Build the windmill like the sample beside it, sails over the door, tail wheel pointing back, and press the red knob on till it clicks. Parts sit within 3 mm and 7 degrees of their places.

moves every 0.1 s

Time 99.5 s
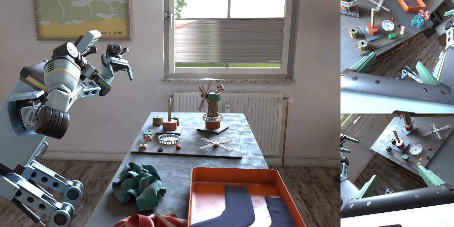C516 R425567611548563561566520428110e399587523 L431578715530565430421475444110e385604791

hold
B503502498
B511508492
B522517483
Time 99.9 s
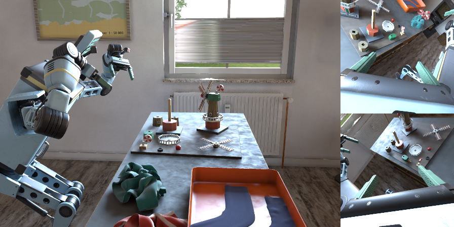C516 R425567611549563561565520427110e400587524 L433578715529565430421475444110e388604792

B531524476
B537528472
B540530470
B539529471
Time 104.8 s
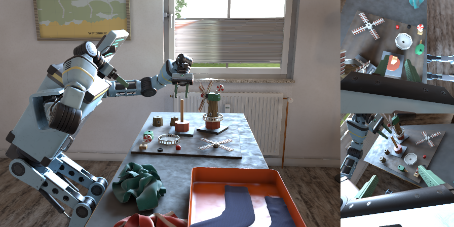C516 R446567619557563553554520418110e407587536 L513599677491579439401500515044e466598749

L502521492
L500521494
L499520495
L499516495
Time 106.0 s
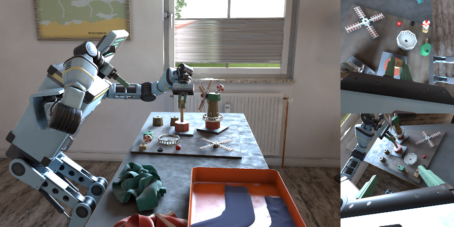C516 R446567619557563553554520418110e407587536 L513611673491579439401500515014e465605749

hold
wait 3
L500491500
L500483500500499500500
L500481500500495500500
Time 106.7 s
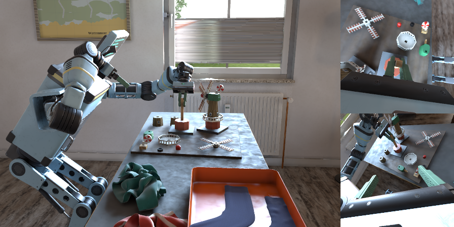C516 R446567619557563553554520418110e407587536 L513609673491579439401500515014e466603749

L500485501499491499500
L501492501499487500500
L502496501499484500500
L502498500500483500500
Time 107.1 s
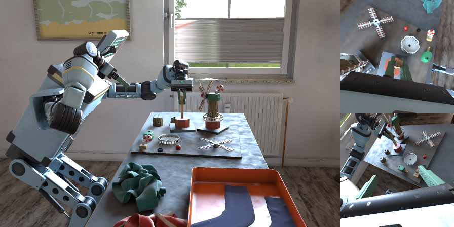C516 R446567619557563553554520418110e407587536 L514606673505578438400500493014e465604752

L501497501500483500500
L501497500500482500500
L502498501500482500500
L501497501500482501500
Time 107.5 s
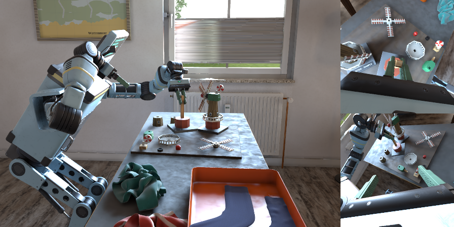C516 R446567619557563553554520418110e407587536 L515606673521579442406500466014e464605756

L501497501500482501500
L501497501500482500500
L501498502500482500500
L501497502500482500500
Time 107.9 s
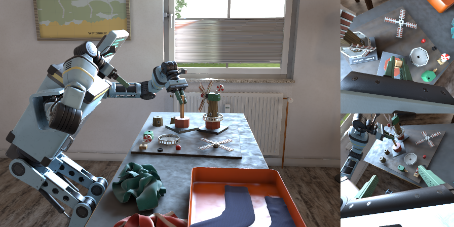C516 R446567619557563553554520418110e407587536 L516606674536579450419500442014e464604758

L501497501500483500500
L501497501500483500500
L500498502500482500500
L500498502500482500500
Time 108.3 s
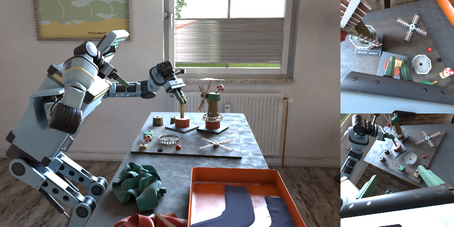C516 R446567619557563553554520418110e407587536 L516606674548579461437500422014e464603757

L500498502500482500500
L500498502500482500500
L500497502500482500500
L500497502500482500500
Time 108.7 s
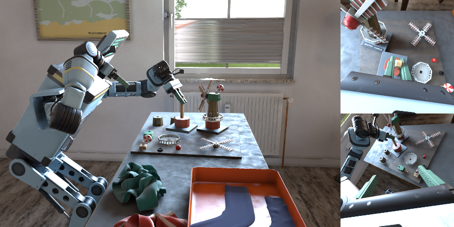C516 R446567619557563553554520418110e407587536 L517605675556579474457500410014e465601753

L500498502500482500500
L500499502500484500500
L500500502500486500500
L499504501500491500500
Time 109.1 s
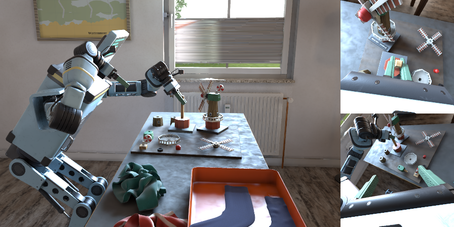C516 R446567619557563553554520418110e407587536 L517606676561579489483500402014e466599748

L499508500500496500500
L499510500
L499508500
L498504500500500500500
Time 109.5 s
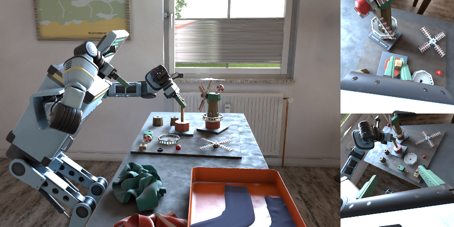C516 R446567619557563553554520418110e407587536 L517610675561579490485500401014e466602748

hold
hold
hold
L500501500500500501518
hold
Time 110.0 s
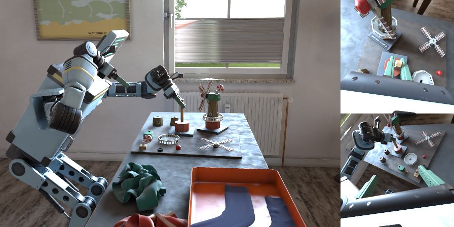C516 R446567619557563553554520418110e407587536 L517611675561578491485500401015e466602748

hold
hold
R503504501 L496496501
R508510503499501501500 L490488502
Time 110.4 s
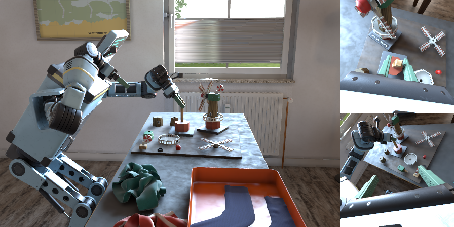C516 R447568619557563553554520418110e407587536 L516610676561579490485500401032e466602748

R515520506497502502500 L485480503e500483504
R523530510496503502500 L481475503e498471510
R528536512495505502500 L477479507499502500540e495469520
R530539512494506503500 L474491514499506501540e492480531
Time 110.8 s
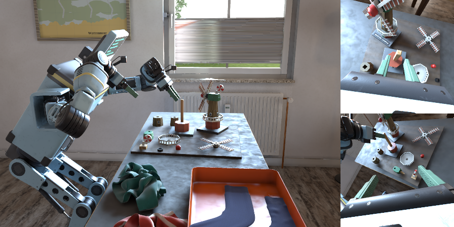C516 R457581624557568545548516414110e412590538 L507601678561579489482499402045e465591753

R530541513494506503500 L472508523499510502540e489500541
R531541513494506502500 L469519531499513502530
R530541512494506502500 L467526535499515502500
R529541512494506502500 L469530535500515503500
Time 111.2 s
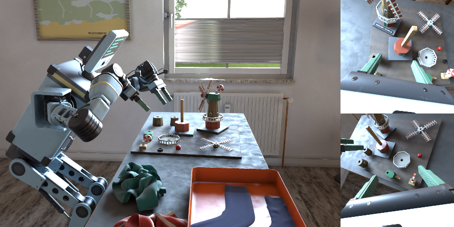C516 R471599629558574534540510409110e422596544 L494609692555580476464498407082e458595773

R529540512495506501500 L471532535502515503500
R528541512496506500500 L472534536502514502500
R528542512496505499500e516517515 L473532535502511502500e464521542
R528541512496505499500e515516516 L476528531502507501500
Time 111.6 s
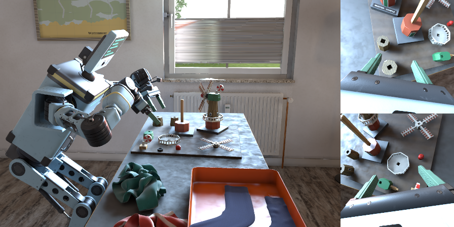C516 R483617635560576524532504405110e430603551 L482623707548582469447499415082e444605793

R526540511496505499500 L481522524502504501500
R524537510497504499500 L488514516501502501500
R519530507498503499500 L493507508
R512520504 L497502503
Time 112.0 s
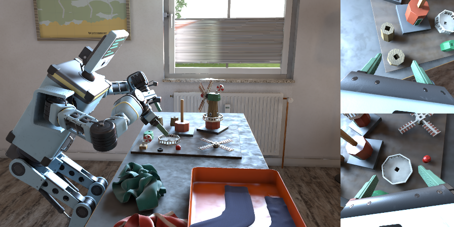C516 R493632638562577517527500404110e435611558 L477629713547583469445500416082e435607802

R506510502499501500500
R502503501
hold
R500500500
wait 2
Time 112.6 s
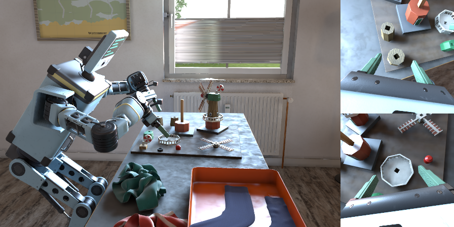C516 R494633639562577517526500404110e436612559 L477628713547583469445500416082e435607802

R506505504
R512510507
R513516506
R510520504
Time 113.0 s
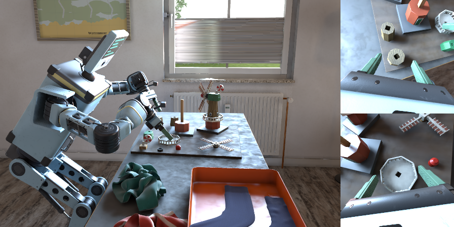C516 R498639641562577517526500404110e438614561 L478628713547583469445500416082e435607802

R507518502 L500500500
R505513501
R503507501e500501500
Re500498499
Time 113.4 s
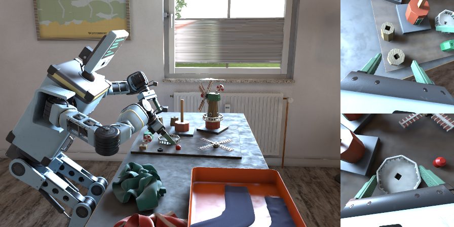C516 R500643642562577517526500404110e438617562 L477628713547583469445500416082e435607802

hold
hold
R500500500500500500478
hold
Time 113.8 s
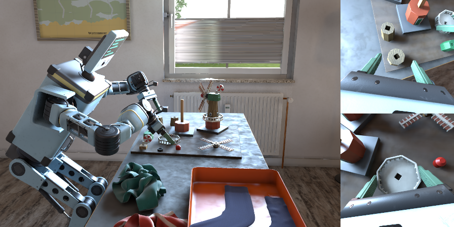C516 R500643642562577517526500404103e438617562 L478628713547583469445500416082e435607802

hold
hold
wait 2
R500489500
R500476501501499500500
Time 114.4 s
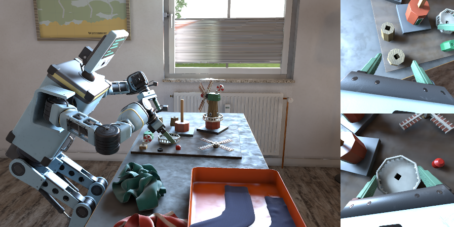C516 R500640642562577517526500404102e438616562 L478628713547583469445500416082e435607802

R499463508501495500500
R499456516500491500500
R499452522500489500500
R498452526500489499500e514473516
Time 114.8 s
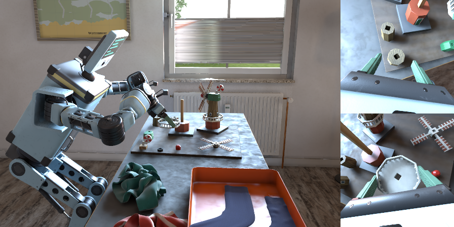C516 R499621649559576526539501408102e442607565 L478628713547583469445500416082e435607802

R497451527500489499500e514471519
R497451527500489500500e513471521 L500500500
R498454525500489500500
R498459523500490500500
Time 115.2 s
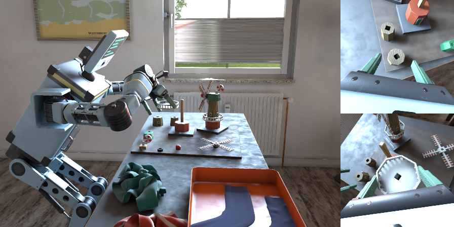C516 R498601660554576535554500416102e447595574 L478628713547583469445500416082e435607802

R498470517500492500500
R498482511500495500500
R500492505
hold
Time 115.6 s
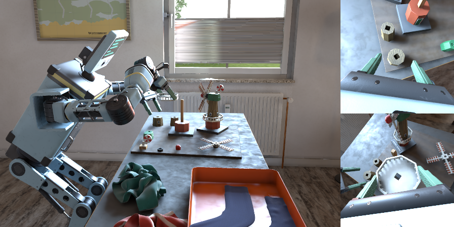C516 R497594665552577538559500419102e449590579 L478629713547583469445500416082e435607802

hold
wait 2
R509500506 L504509499
R519501514 L508519497500501500500
R530501522499500499500 L509524496
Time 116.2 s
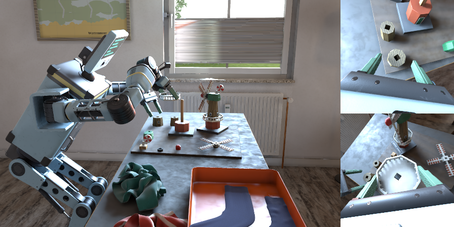C516 R501594667552577538559500419102e451590582 L479632712547583469445500417082e435609801

R535501525 L508523496
R531502523 L505518496
R524504518 L503513497500500500460
R515505511 L502507498500500500460
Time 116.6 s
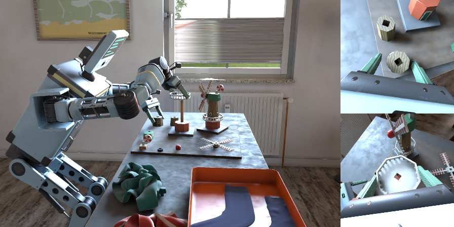C516 R514596677552577537559499419102e454588595 L482640711546583469444500417080e435613800

R507506505 L501502500500500499460
R502506503 L500500500500500499473
R501507502
R501513501
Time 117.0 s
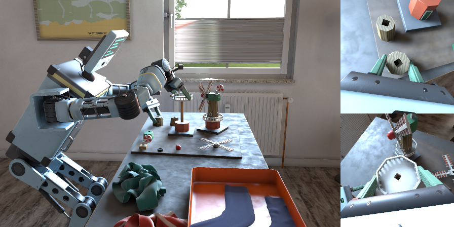C516 R516598679552577537559499419102e455590596 L482641710547583469444500417055e435614800

R501520500
R500529499
R500534499
R500536500
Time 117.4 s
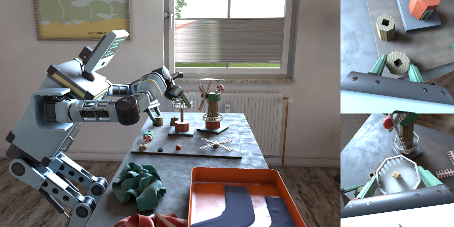C516 R516608679553576537559499419102e454597594 L482641711547583469444500417055e435614800

R500535500
R500534499
R500531499
R499524500
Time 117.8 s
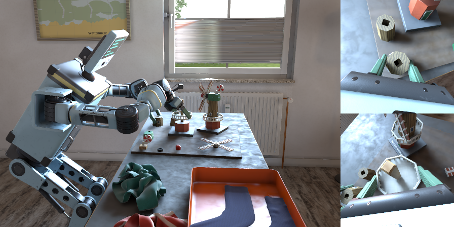C516 R516622679553576537559499419102e454605592 L482641711547583469444500417055e435614800

R499516500
R500507500
hold
hold
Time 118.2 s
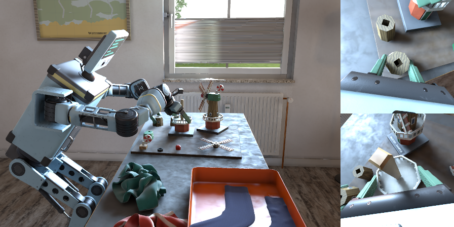C516 R516628679553576537559499419102e453607592 L482641711547583469444500417055e435614800

R500500499500500500510
hold
hold
hold
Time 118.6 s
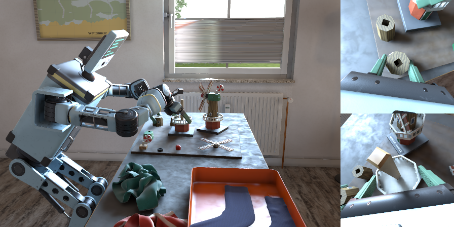C516 R516628679553576537559499419110e453607592 L482641710547583469444500417055e435614800

R497496499 L500494500
R492489495 L500484500
R487481491 L504473496500503501500
R484476489 L510465490501508501500
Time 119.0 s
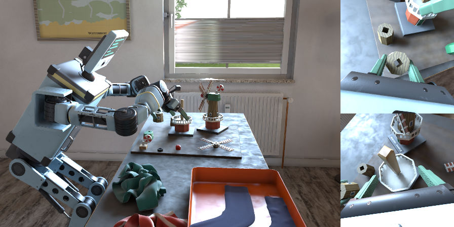C516 R512622676553576537559499419110e453606589 L483633709545583467442500419055e437612799

R483476484500499500500e496486482 L516460484501510501500e522482483
R483477478500498499500 L521459480500510501500
R486484467501498498500 L524458478500510501500
R491495457501498498500 L525459477500510500500
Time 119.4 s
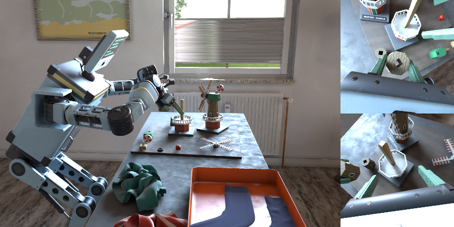C516 R506615667554575539560498420110e449602578 L491617702539584462431499427055e447604790

R497504450 L525459476500510499500
R501509449500500501500 L525460477499509499500
R502508456499501502500 L524462479499507499500
R503506469499502503500 L522466481499506498500
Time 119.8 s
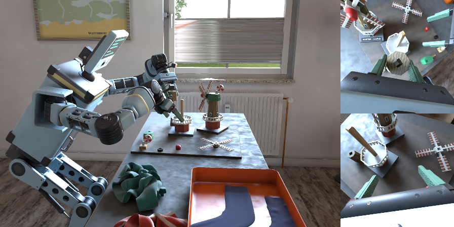C516 R506617646553575539560498420110e440605562 L501600692534584457422499437055e457596776

R502503482499502502500 L518473485499504498500
R501502493 L512482491499502499500
L506491496
L502497499
